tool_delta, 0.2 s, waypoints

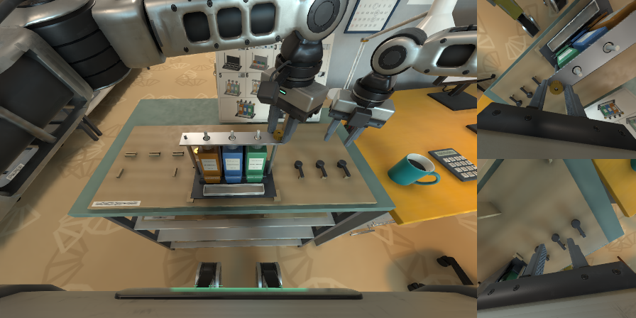R 274 312 314, 0 100 0, 92 0 -39, 42. L 93 249 271, 0 100 0, -62 0 78, 34. Base. Head 0 52. Camera 433, 0 79 62, 100 0 0

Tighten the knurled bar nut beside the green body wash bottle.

R500500500500500500500 L500500500500500390500 B500500500 E501500
